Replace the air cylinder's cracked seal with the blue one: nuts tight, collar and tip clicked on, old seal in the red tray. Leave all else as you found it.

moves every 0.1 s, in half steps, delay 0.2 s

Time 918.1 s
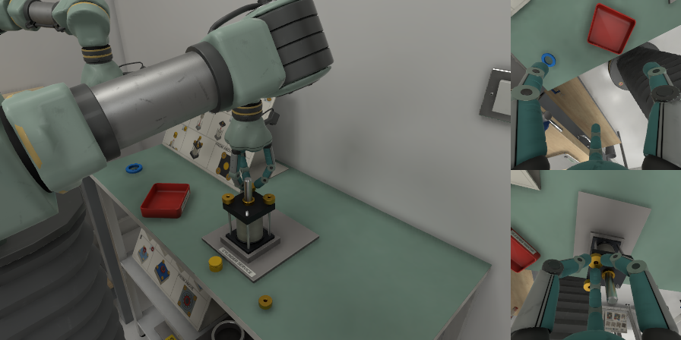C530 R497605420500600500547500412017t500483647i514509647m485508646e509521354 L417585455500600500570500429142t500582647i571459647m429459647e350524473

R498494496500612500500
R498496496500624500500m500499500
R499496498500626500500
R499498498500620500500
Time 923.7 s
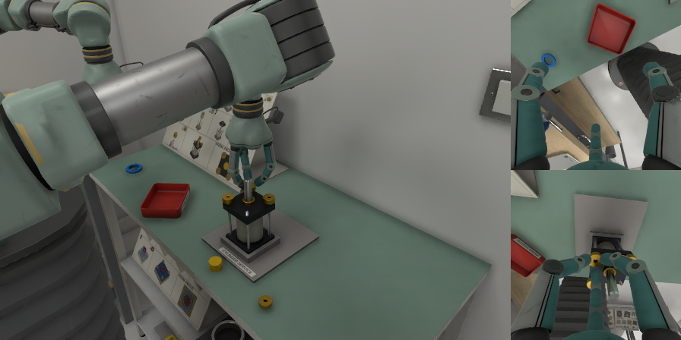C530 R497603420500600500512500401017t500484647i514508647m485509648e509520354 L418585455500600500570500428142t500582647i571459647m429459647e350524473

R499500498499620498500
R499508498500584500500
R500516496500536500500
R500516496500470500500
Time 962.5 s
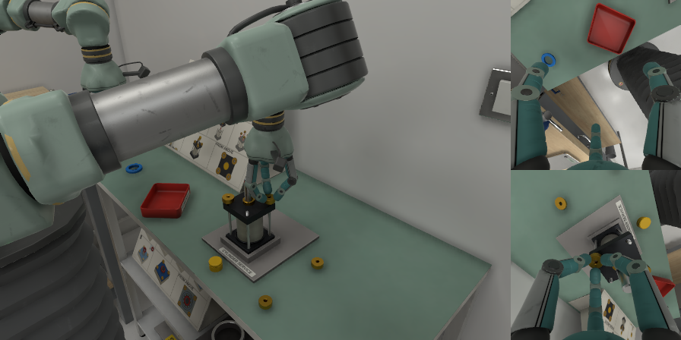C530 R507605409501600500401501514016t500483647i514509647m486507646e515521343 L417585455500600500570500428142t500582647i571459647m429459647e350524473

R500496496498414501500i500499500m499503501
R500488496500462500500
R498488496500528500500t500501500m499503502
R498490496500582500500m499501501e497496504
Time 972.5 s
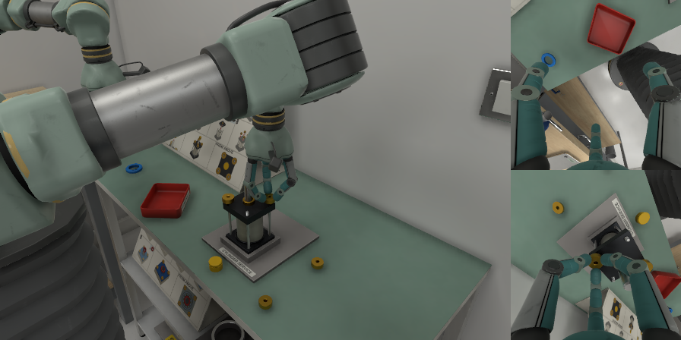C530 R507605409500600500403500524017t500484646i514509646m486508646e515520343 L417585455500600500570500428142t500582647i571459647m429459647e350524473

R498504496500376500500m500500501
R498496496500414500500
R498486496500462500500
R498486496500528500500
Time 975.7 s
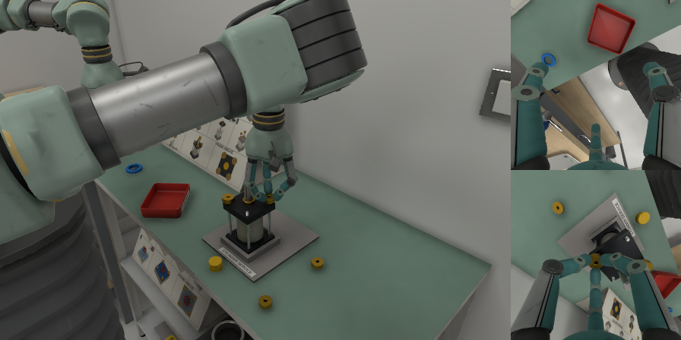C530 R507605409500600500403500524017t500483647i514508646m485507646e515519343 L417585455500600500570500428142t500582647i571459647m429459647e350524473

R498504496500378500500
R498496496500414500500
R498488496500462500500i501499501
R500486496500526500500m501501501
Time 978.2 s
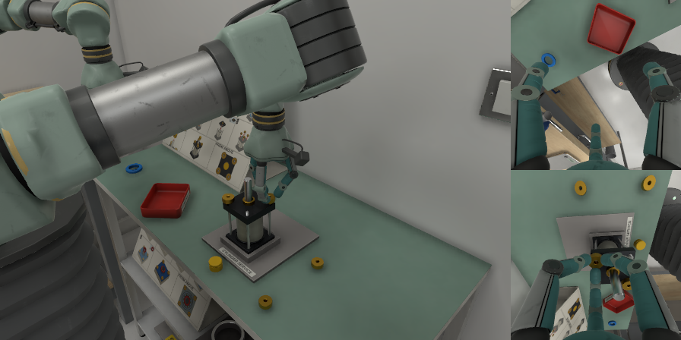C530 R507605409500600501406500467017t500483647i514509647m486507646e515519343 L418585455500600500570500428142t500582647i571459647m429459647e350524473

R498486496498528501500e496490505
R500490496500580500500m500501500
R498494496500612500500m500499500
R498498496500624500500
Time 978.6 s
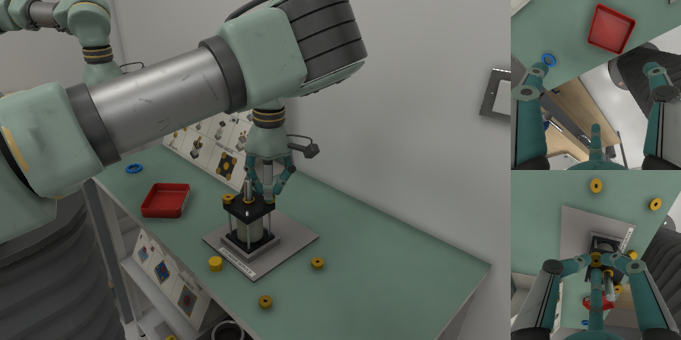C530 R507603409500600500405500470018t500484647i514508647m485510647e514517343 L418585455500600500570500428142t500582647i571459647m429459647e350523473

R499498498500626500500
R501500497500620500500
R501508497500584500500
R498514496500536500500
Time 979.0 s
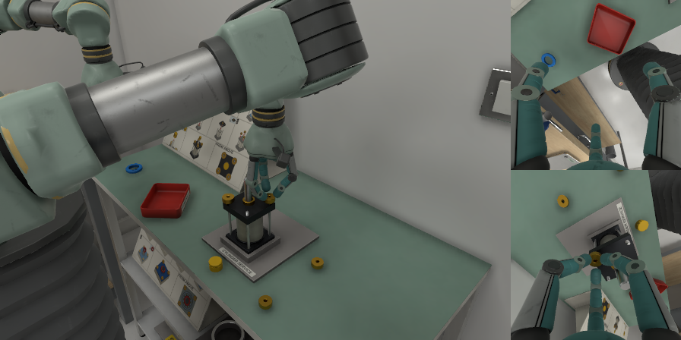C530 R507603409500600500410500544017t500484647i514508647m485509647e515518343 L418585455500600500570500428142t500582647i571459647m429459647e350524473

R498514496500470500500
R498508496500418500500
R498506496500386500500i500501500m501500500
R499506498500374500500
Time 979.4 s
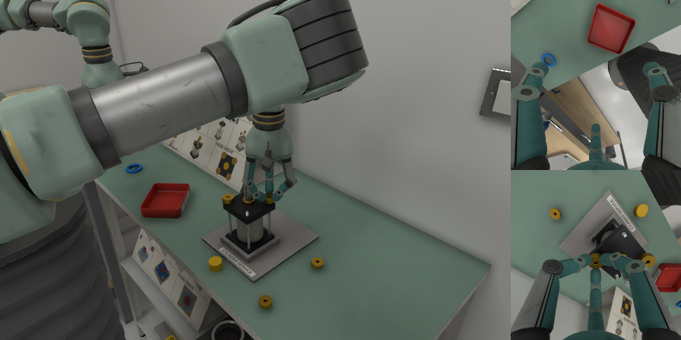C530 R507605409500600500409500541017t500484647i514508647m485508647e515519343 L417585455500600500570500428142t500582647i571459647m429459647e350524473

R499506498500370500500
R499504498500378500500i501500500m502501499
R498496496500414500500
R498486496500462500500
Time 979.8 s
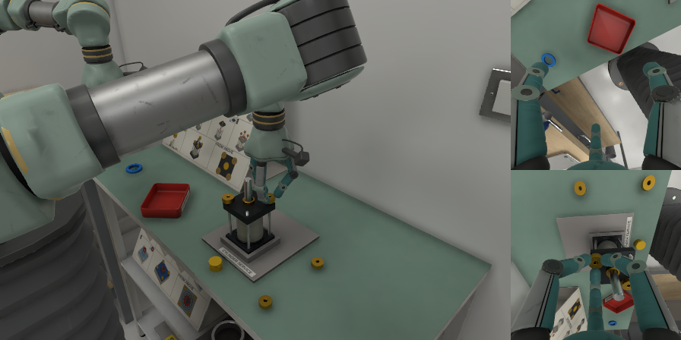C530 R507605409500600500405500468017t500483647i514509647m485508647e515519343 L418585455500600500570500428142t500582647i571459647m429459647e350524473

R498486496500526500500m502501500e496490505
R500488496500580500500i500499500m501500500
R498494496500612500500m500499500
R498496496500624500500
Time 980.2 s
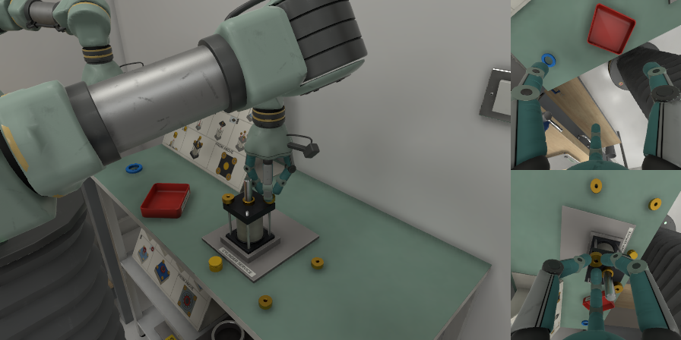C530 R507603409500600500405500470017t500484647i515509647m487509646e514517343 L418585455500600500570500428142t500582647i571459647m429459647e350524473

R499498498500626500500m499500500
R501500497500620500500
R501508497500584500500
R500516496500536500500
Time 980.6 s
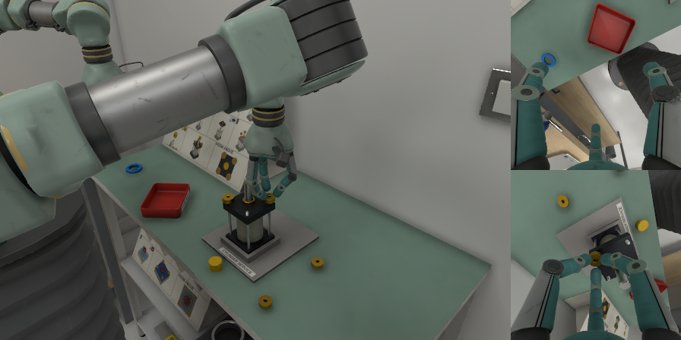C530 R507603409500600500410500544017t500484647i515508646m486508646e515518343 L418585455500600500570500428142t500582647i571459647m429459647e350524473

R498514496500470500500
R498508496500418500500
R498506496500386500500m500500501
R499506498500374500500
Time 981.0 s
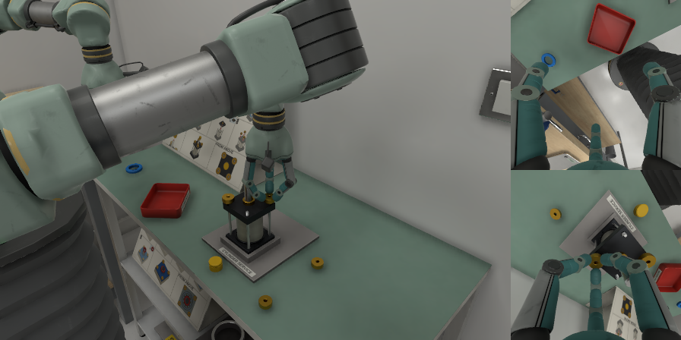C530 R507605409500600500409500541017t500484647i514508646m485508646e515519343 L417585455500600500570500428142t500582647i571459647m429459647e350524473

R499506498500370500500
R498504496500376500500
R498496496500414500500m500502501
R498488496498462501500
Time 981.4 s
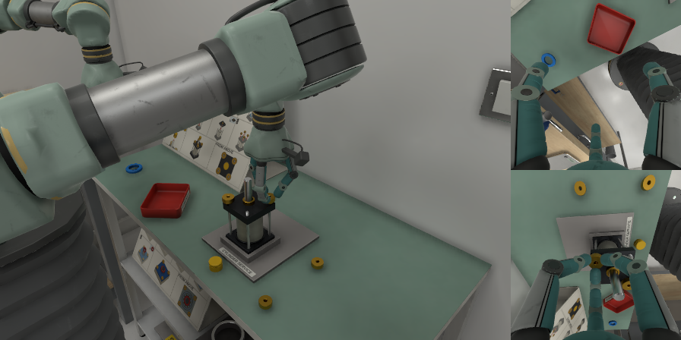C530 R507605409500600501405500467017t500483647i515508646m486507646e515519343 L418585455500600500570500428142t500582647i571459647m429459647e350524473

R498486496498528501500e494488505
R498488496500580500500e496492505
R498492496500612500500m500499500e499502503
R500496496500624500500
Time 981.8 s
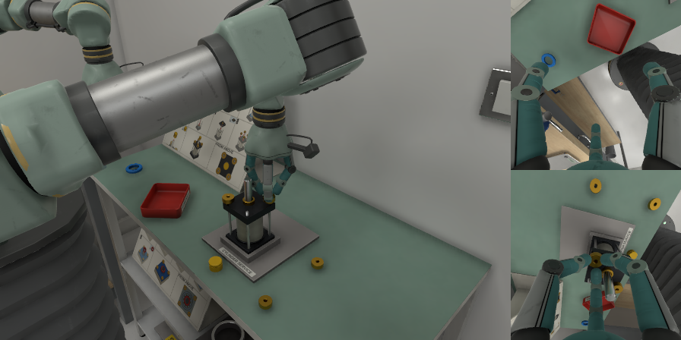C530 R507603409500600500404500471017t500484647i515508646m486509647e514517343 L418585455500600500570500428142t500582647i571459647m429459647e350524473

R501498497500626500500
R501500497499620498500
R499508498500584500500
R499516498500534500500
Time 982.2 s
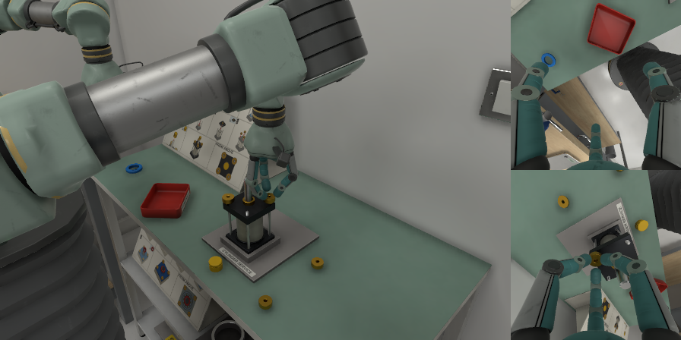C530 R507603409500600500410500544017t500484647i515508646m485508647e515518343 L418585455500600500570500429142t500582647i571459647m429459647e350524473

R499516498500470500500
R498508496500418500500
R498506496500386500500
R500506496500374500500m501501500
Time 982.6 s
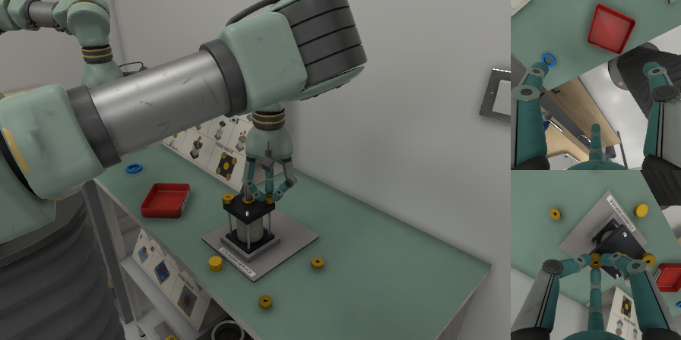C530 R507605409500600500409500541017t500483647i514508646m485508647e515519343 L417585455500600500570500428142t500582647i571459647m429459647e350524473

R501506497500370500500
R500504496500378500500
R498496496500414500500
R498486496500462500500m501501500
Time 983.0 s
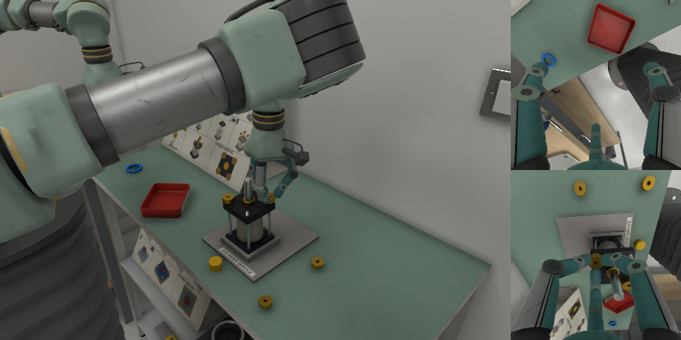C530 R507605409500600500405500468017t500483647i515509646m485508647e515518344 L417585455500600500570500428142t500582647i571459647m429459647e350524473

R498486496500526500500
R498488496500580500500e497496504
R498494496500612500500e498502505
R498496496500624500500
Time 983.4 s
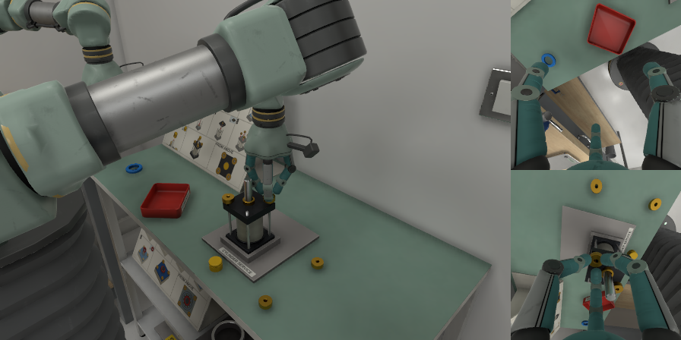C530 R507603409500600500404500470017t500484647i515508647m486509647e514517343 L418585455500600500570500428142t500582647i571459647m429459647e350524473

R499498498500626500500m500499500
R501500497500620500500
R501508497500584500500
R500516496500536500500
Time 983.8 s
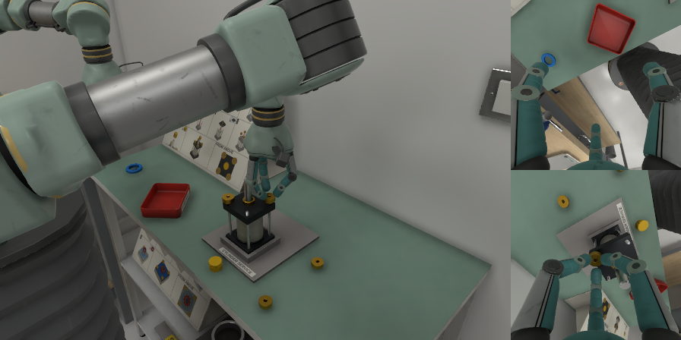C530 R507603409500600500410500544017t500484647i515508647m486508647e515518343 L418585455500600500570500428142t500582647i571459647m429459647e350524473

R498514496500470500500
R498508496500418500500
R500508496500384500500
R500508496500374500500m500502500
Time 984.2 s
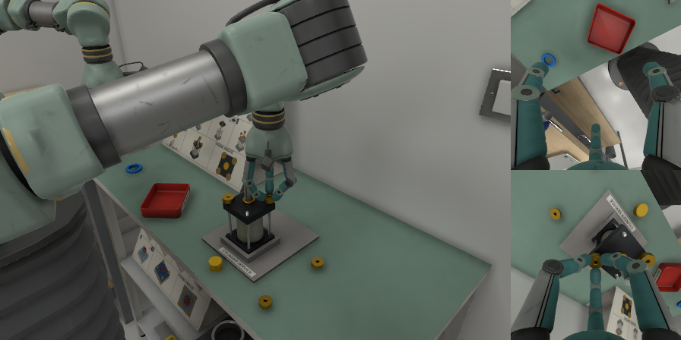C530 R507605409500600500409500541017t500483647i514508646m486507646e515519343 L417585455500600500570500428142t500582647i571459647m429459647e350524473

R500506496500370500500m499502501
R500506496500378500500e495498512
R498506496498414501500
R498506496498454501500m500502501
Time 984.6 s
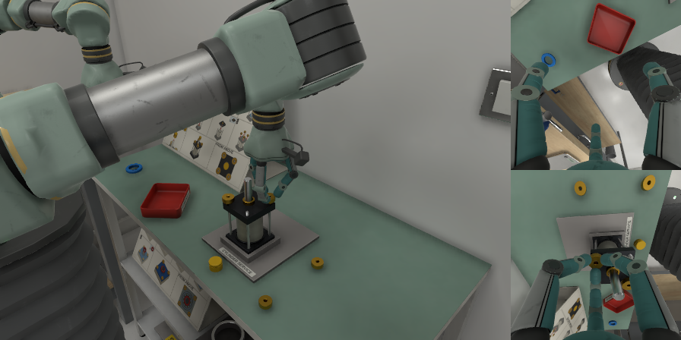C530 R507605409500600501405500468017t500484646i514509646m486507646e515518343 L417585455500600500570500428142t500582647i571459647m429459647e350524473

hold
hold
Ri499500500
hold
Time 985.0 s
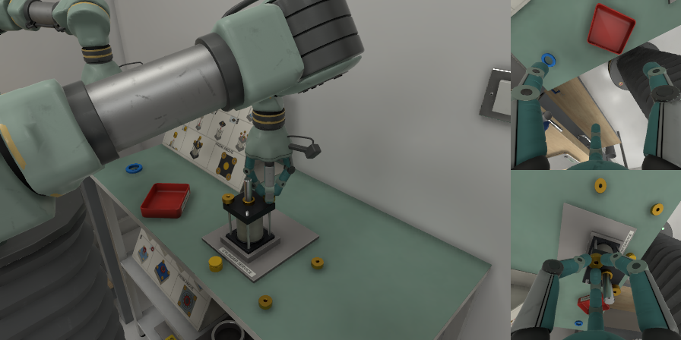C530 R507605409500600500413500450017t500484646i514509646m486508646e514517344 L418585455500600500570500428142t500582647i571459647m429459647e350524473

R498496496m499502502
R498488496500506500500m499503502
R498486496500542500500i499499500
R500488496500584500500i500499500m500501500
R500494496500614500500m501498499
R500496496500624500500
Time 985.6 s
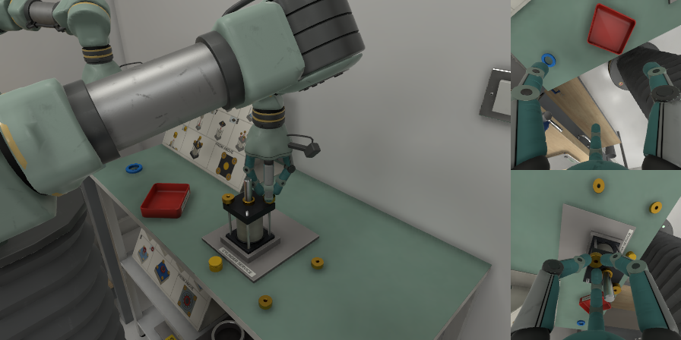C530 R507603409500600500407500463018t500484647i514508647m485510648e514516344 L418585455500600500570500428142t500582647i571459647m429459647e350524473

R498498496500626500500
R499500498500620500500i500501500
R499508498500584500500
R499516498500534500500
